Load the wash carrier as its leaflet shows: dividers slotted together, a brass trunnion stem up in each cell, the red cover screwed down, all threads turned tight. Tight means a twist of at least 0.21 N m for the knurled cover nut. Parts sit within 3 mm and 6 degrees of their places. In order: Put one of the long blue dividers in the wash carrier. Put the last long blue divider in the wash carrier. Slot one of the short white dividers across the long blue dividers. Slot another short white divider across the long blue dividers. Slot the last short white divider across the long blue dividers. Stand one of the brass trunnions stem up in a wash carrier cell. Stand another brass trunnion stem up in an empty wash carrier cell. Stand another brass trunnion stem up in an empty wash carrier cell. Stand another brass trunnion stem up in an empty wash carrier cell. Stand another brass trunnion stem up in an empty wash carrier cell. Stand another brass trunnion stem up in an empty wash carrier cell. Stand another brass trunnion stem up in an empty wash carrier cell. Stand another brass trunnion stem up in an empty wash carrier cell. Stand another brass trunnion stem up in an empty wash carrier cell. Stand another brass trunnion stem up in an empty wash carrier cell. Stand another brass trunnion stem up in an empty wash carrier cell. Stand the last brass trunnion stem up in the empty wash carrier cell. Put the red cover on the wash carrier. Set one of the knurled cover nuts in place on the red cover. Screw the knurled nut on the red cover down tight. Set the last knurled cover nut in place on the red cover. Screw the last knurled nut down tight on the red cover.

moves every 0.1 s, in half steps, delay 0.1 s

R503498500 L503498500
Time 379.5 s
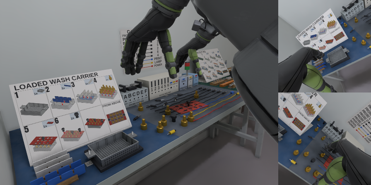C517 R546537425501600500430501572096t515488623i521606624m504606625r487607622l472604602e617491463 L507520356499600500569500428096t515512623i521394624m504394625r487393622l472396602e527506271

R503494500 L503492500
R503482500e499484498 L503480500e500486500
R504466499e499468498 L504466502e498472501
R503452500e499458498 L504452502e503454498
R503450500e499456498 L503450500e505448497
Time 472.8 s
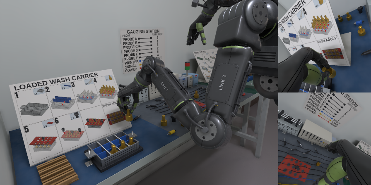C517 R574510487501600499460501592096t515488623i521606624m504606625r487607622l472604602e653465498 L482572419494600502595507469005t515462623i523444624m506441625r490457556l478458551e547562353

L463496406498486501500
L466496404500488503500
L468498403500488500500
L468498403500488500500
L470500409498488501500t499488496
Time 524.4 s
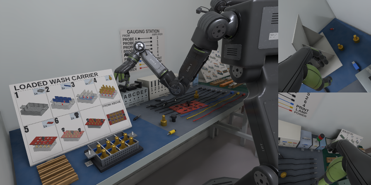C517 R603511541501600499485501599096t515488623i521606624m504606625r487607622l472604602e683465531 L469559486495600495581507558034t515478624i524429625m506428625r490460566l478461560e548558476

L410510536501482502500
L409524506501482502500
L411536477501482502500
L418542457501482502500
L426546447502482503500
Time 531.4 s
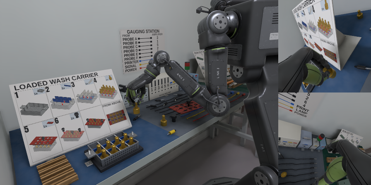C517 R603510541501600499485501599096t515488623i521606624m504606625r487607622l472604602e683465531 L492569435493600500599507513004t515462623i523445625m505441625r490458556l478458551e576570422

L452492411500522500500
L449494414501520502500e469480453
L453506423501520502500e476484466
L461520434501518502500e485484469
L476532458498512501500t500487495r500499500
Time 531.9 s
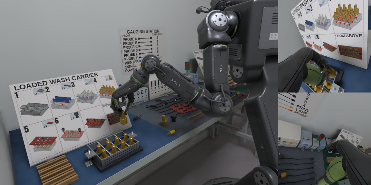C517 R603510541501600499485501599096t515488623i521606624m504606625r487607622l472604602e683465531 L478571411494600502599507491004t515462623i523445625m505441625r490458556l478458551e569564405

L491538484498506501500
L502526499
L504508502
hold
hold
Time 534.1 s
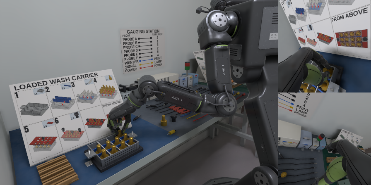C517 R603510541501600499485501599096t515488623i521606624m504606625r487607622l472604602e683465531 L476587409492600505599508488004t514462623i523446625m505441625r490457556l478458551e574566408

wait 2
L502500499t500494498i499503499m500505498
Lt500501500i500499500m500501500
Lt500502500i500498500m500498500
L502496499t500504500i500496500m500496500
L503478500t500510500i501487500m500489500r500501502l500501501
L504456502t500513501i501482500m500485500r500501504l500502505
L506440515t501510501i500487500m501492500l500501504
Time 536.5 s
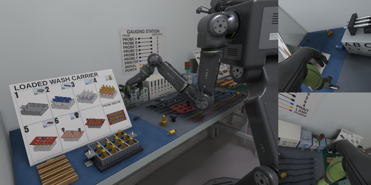C517 R603511541501600499485501599096t515488623i521606624m504606625r487607622l472604602e683465531 L485573480492600502600508495034t515478624i524428625m506428625r490459566l479461559e565572449

L412496542500498500500
L404496531
L400496521501498502500
L399496517501496502500
L398498515
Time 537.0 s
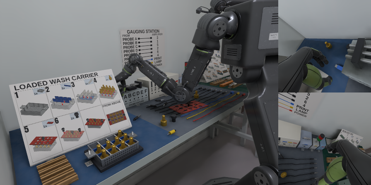C517 R603510541501600499485501599096t515488623i521606624m504606625r487607622l472604602e683465531 L459573490493600501600507497034t515478624i524428625m506428625r490459566l479461559e544564459

L398498515501498502500
L398498515501498502500
L401498516500496503500
L407504514
L419514513501498502500
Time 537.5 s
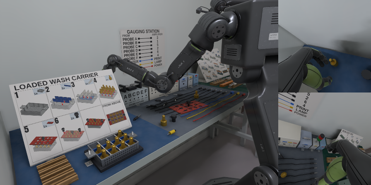C517 R603510541501600499485501599096t515488623i521606624m504606625r487607622l472604602e683465531 L431573495493600499600507500034t515478624i524428625m506428625r490459566l479461559e524548465

L451528507
L484536502
L500526500
hold
hold
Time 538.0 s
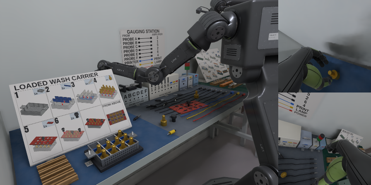C517 R603510541501600499485501599096t515488623i521606624m504606625r487607622l472604602e683465531 L421580496493600500600507501034t515478624i524428625m506428625r490459566l479461559e520544465

hold
L505512497t500495500i500504500m500504500
L507526495500498500500
L505530497i500504500m500504500
L503526498t500496499m500501500
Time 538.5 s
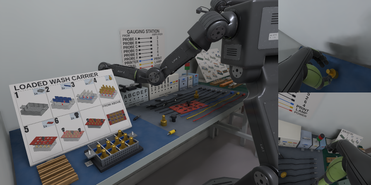C517 R603510541501600499485501599096t515488623i521606624m504606625r487607622l472604602e683465531 L422585496493600500600507501027t515473624i524432625m506432625r490459566l479461559e520545465

L503514498t501488497i499506499m500505499r500500498l500499498
Lt500497499i500501500m500501500r500500499l501500500
Lt500491498i499504499m500505499r500500498l500500499
Lt499507502i500498501m500499501r500500501l500500501
Ll500500501
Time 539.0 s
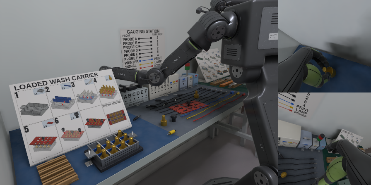C517 R603510541501600499485501599096t515488623i521606624m504606625r487607622l472604602e683465531 L422588496493600500600507501014t515465623i523436625m506436624r490459565l479461559e521545465

hold
hold
hold
L502494496
hold
hold
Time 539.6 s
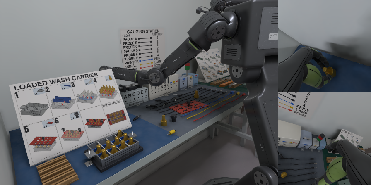C517 R603510541501600499485501599096t515488623i521606624m504606625r487607622l472604602e683465531 L422587496493600500600507501023t515472625i523434626m506434625r490459566l479461560e521545465

hold
Lt500494500i500506500m500505500
hold
Lt500494500i500506500m500505500
Lt500495500i500506500m500505500
Lt500498499i500502499m500501499
Lt501494497i500503498m500503498r500500498l500500499
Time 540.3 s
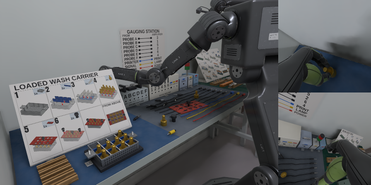C517 R603510541501600499485501599096t515488623i521606624m504606625r487607622l472604602e683465531 L422587496493600500600507501009t515465625i524442626m506440626r490459566l479461560e521545465

Lt501488495i499505497m500505497r500500497l501500497
Lt502486495i499507498m499507497
L502484499r500500497
L503462498t501488496r500500497l500500497
L507438500t501488496i498507497m500506497
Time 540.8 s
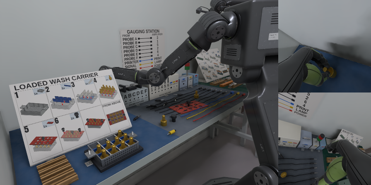C517 R603511541501600499485501599096t515488623i521606624m504606625r487607622l472604602e683465531 L422586496493600500600507501005t516462623i524443625m506441624r490459562l479461557e521545465

L517422500500502500500i498507497m500507497r500500497
L540422504t501488496r500500497l500499498
L570438509500502500500
L593462510500502500500r500499497l500499498
L603480511500504500500
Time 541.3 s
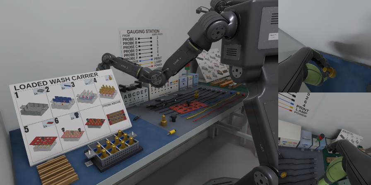C517 R603510541501600499485501599096t515488623i521606624m504606625r487607622l472604602e683465531 L433569498492600500600508500005t515462623i523443625m506442624r491460558l479460553e528551466

L605492499
L603498483499502498500t500487496r499499499l500499499
L598500465500502497500
L592500447500502497500
L586502435499502498500e558536450
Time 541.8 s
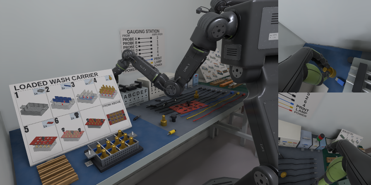C517 R603511541501600499485501599096t515488623i521606624m504606625r487607622l472604602e683465531 L460568494492600501600508497005t515462624i523443625m506442624r490458556l478459551e546564460

L577502426499504498500
L571500420
L566502417499502498500
L564502413499502498500
L560500411
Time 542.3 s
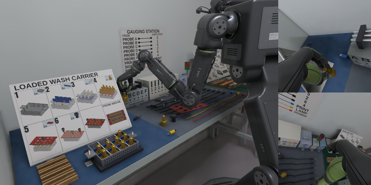C517 R603510541501600499485501599096t515488623i521606624m504606625r487607622l472604602e683465531 L480569474492600501600508495005t515462624i523443625m506442624r490458556l478459551e563571445

L555500408500502500500
L544500403500504500500
L531498398
L515498396499502498500e522488413
L496498397499502498500e509480398
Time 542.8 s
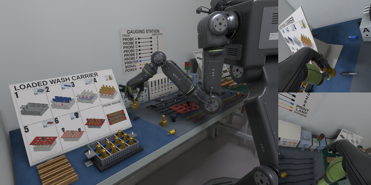C517 R603510541501600499485501599096t515488623i521606624m504606625r487607622l472604602e683465531 L492569448492600501599508492005t515462624i523443625m506442624r490458556l478459551e576571426

L479496397500502500500e494478416
L464494403500502500500
L451492410500502500500
L444492414500502500500e456484470
L442494414e456484475
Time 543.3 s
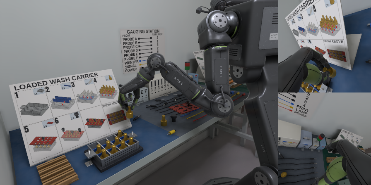C517 R603510541501600499485501599096t515488623i521606624m504606625r487607622l472604602e683465531 L483569422493600501599507490005t515462624i523443625m506442624r490458556l478459551e569566409

L444502420498502501500
L449514428498502501500
L465528447
L483538473
L497532492
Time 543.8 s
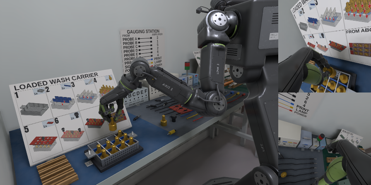C517 R603510541501600499485501599096t515488623i521606624m504606625r487607622l472604602e683465531 L469574403493600502599507488005t515462624i523443625m506442624r490458556l478459551e563562404

L503516500
hold
hold
hold
hold
L503496500500502500500t499487495r500499499
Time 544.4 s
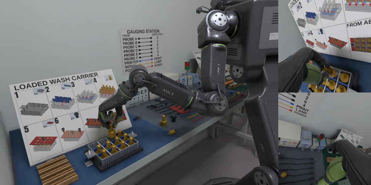C517 R603510541501600499485501599096t515488623i521606624m504606625r487607622l472604602e683465531 L469577403493600501599507489005t515462624i523443625m506442624r490458556l478459551e564563404

L501498502
L501498502
hold
hold
hold
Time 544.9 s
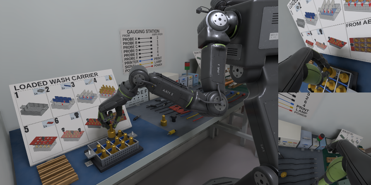C517 R603510541501600499485501599096t515488623i521606624m504606625r487607622l472604602e683465531 L469577403493600501599507488005t514462623i523443625m506441625r490457556l478459551e564563404

L503500500
L501504502
L500512500503500500500
L502520499
L503524500
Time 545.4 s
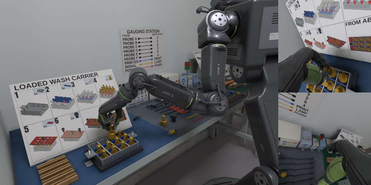C517 R603510541501600499485501599096t515488623i521606624m504606625r487607622l472604602e683465531 L469581403493600503599507488005t514462623i523443625m506441625r490457556l478459551e565563405

L503526500
L503526500
L503522500
L503512500
hold
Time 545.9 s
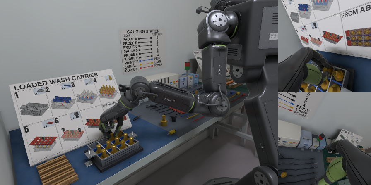C517 R603510541501600499485501599096t515488623i521606624m504606625r487607622l472604602e683465531 L469587403493600502599507488005t514462623i523443625m506441625r490457556l478459551e567565407

Lt501488495l500499500
hold
L502500499t501491497i499505499m500505498
Lt500497499i500502499m500502499l500501500
L502498499500498500500t500501500i500499500m500499500
Lt500503500i500497500m500497500
L502496499500500500500t500505500i500495500m500495500
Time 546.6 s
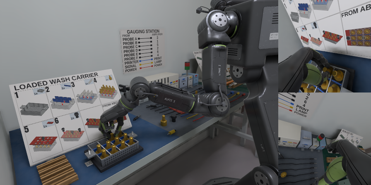C517 R603510541501600499485501599096t515488623i521606624m504606625r487607622l472604602e683465531 L469587403493600502599507489008t514464623i524442625m505440625r490457556l478459551e567565407

L502478499t500514500i501486500m500486500r500502504l501501504
L502454499t501513501i500487500m500489501r500501503l501501503
L501438502t501509501i500492501m501494501r500502507l501502506e478492489
L503436500r500501504l501501504e475490488
L502458499l500500503
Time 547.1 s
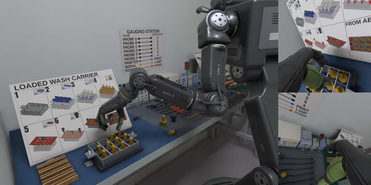C517 R603510541501600499485501599096t515488623i521606624m504606625r487607622l472604602e683465531 L469576403493600502599508488034t515477624i524428626m506428626r490460562l478461557e564563405

L502484499r500500502l500500502
Lr500500502
Lr500500502l501500502
Lr500500502 B500500501
Lr500500502 B497501510
B492503527
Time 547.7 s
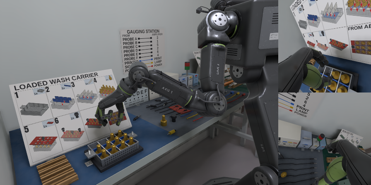C517 R602511541501600499484501599096t515488623i521606624m504606625r487607622l472604602e682465531 L470574401493600502599507489034t515477624i524429626m507429626r490460565l479461560e563563403

B487505545
B483506556
B482507558
B483506554
B487505543
